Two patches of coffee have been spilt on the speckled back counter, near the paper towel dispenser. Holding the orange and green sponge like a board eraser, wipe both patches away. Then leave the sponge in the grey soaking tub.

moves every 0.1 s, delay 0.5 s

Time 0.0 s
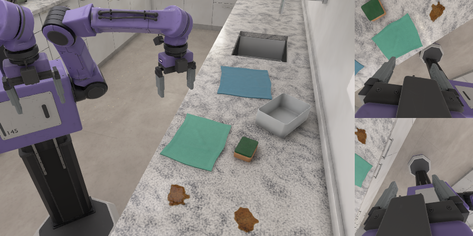C538 R411607398500600500411500454094e333582386 L499621438500600500411500455094e416573450

hold
L506504500499502500500
L516511500497506500500
L528520499494510501500
L538528499492514501500
L545533499491516500500
L547534499490517499500e548507507
L547534499489517498500
L547533499489517497500
L547533498489517497500
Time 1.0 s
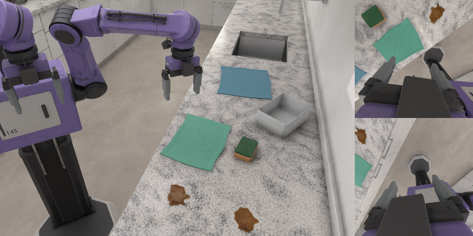C538 R411607398500600500411500454094e333582386 L505626437499600495407497463094e421572450

L547533499489517496500
L547533499489517496500e549526515
L547533499489516495500
L546532498489516495500
L545532498489516494500
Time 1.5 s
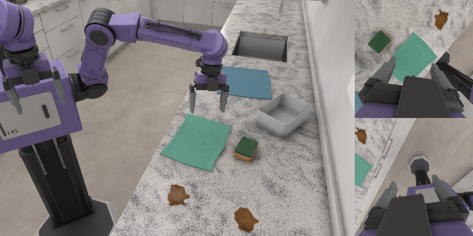C538 R411607398500600500411500454094e333582386 L527641437496598480401494490094e444576455

L541529499490514494500
L536525499491512495500
L529520499493509496500
L523515499494507496500
L515509500496505497500
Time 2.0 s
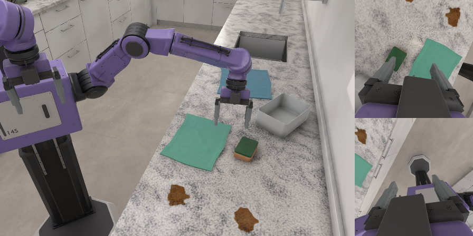C538 R411607398500600500411500454094e333582386 L549657436494593465402500518094e468589463

hold
L502500500
hold
hold
L500502500
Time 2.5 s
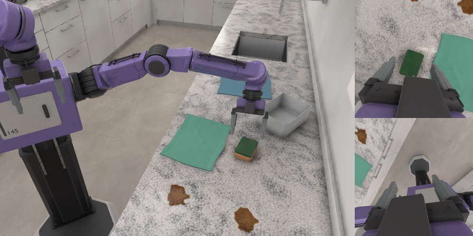C538 R411607398500600500411500454094e333582386 L563667436492589455407509534094e484609469

L501513500
L501526500
L501534501
L501534500
L500528500
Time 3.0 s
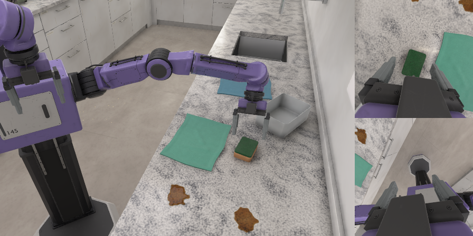C538 R411607398500600500411500454094e333582386 L564668436492589454407510535094e485613470

L500520500
hold
L500503500
hold
hold
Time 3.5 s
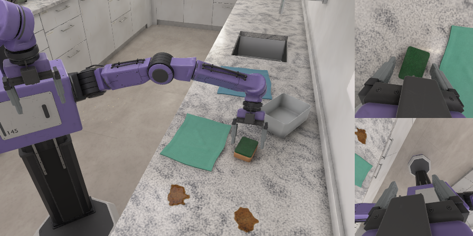C538 R411607398500600500411500454094e333582386 L565681436492589454407510536094e487618469

hold
L500500500500499500460
L499500500500499500460
L499500500500500500465
hold
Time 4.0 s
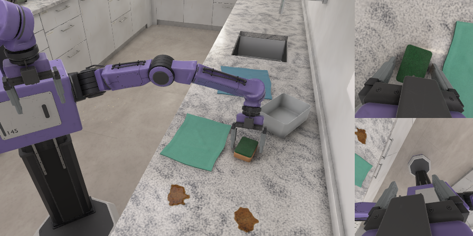C538 R411607398500600500411500454094e333582386 L565684436492589454407510535094e487619469

L500500500
hold
R500500500 L500496500
L500487500
L497477497500499500500e495485496
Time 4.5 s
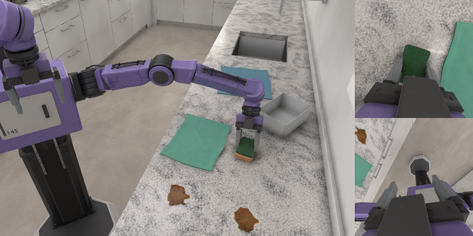C538 R411607398500600500411500454094e333582386 L565684436493589454407510535046e487619469

L493468494500498500500e489475493
L484469486500495500500e482461489
L474477477500491500500e474453484
L465488470501488501500e467451478
L459496466501487501500e462456474
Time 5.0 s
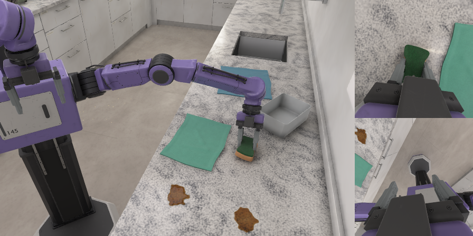C538 R411607398500600500411500454094e333582386 L565680435493589454407510535045e486616469

L457500464501486501500e460462473
L456502464500485501500e459469473
L456502464500485501500e459474473
L456502464500485501500e459479474
L456502464500486502500e459483475
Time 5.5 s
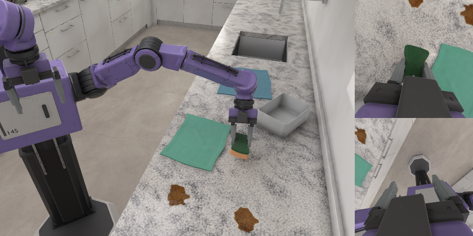C538 R411607398500600500411500454094e333582386 L553671424499589454403510521045e474596461

L456504464500486502500
L459508466500488501500
L463515469500490501500
L470521475500493501500
L478526482e490507485
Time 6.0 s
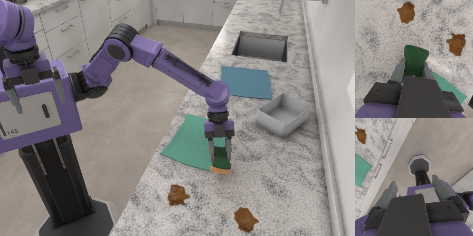C538 R411607398500600500411500454094e333582386 L532672407510589455400509496045e454584449

L485525487e496508488
L490520492500500500500e500506492
L494513495
hold
L498504499
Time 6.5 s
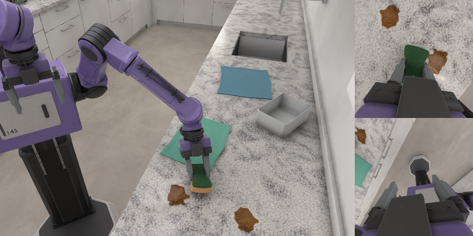C538 R411607398500600500411500454094e333582386 L516679394515589457402508481045e442583440

hold
hold
hold
L485502496
L470502493
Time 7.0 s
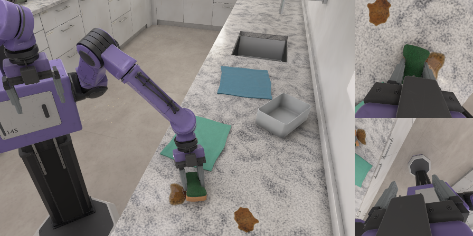C538 R411607398500600500411500454094e333582386 L513684392516589457402508481045e442584438

L458502491
L453502490e470491500
L453502490e469493500
L458502490e471495500
L471502487e481498498
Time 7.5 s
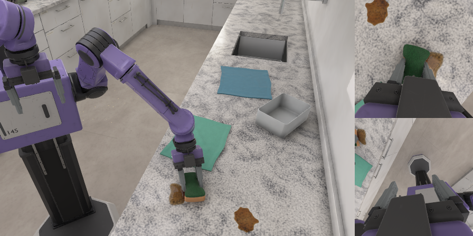C538 R411607398500600500411500454094e333582386 L509685391516589456402508481045e439583438

L487502485e496501497
L508502488e515502499
L525502495
L539502503
L546502507
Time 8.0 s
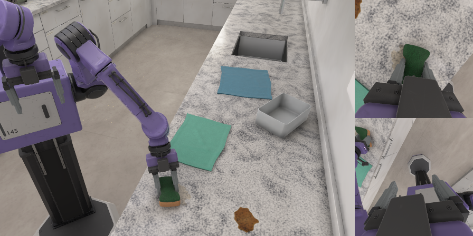C538 R411607398500600500411500454094e333582386 L491685387517589457402509480045e427580439

L547502509
L545501509500499500500
L538496506500497500500e518511497
L533490501500495500500
L537484494500489500500
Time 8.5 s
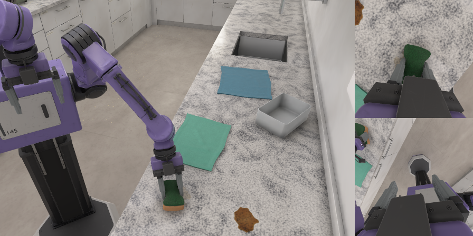C538 R411607398500600500411500454094e333582386 L500685385515589457402508481045e435582438

L544481490500484499500
L550486487500480499500
L554493486500479499500
L556498485500478500500
L556501485500478500500
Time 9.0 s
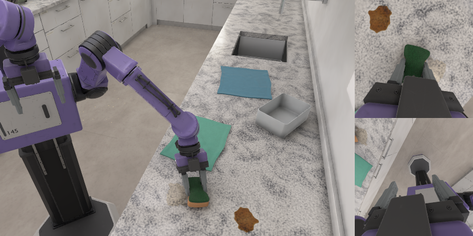C538 R411607398500600500411500454094e333582386 L519682386517589458404507474045e444587436

L554505486500478499500
L550510487500480499500
L540515489499483499500
L529517491499487499500
L513513489
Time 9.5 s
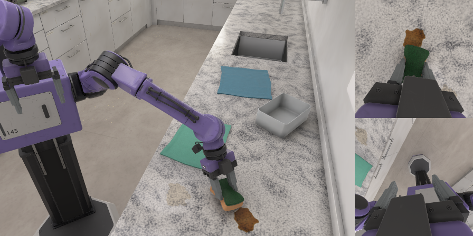C538 R411607398500600500411500454094e333582386 L541678380529589465415507447045e451598430

L497507484500496499500
L483504475500499499500
L474503466
L470503462
L469503463
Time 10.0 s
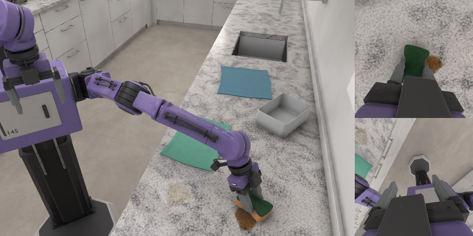C538 R411607398500600500411500454094e333582386 L560684374537589475434507426045e467623429

L471503471e482503486
L476502481
L486502497
L498502512
L512503525
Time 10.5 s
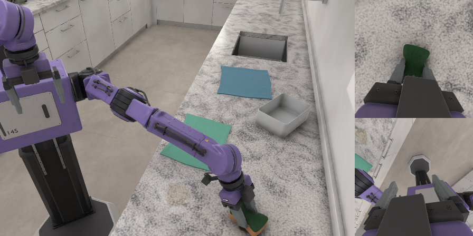C538 R411607398500600500411500454094e333582386 L550685362539589476435508425045e462625425

L523502534
L530502538
L532502538
L529503534
L523502528
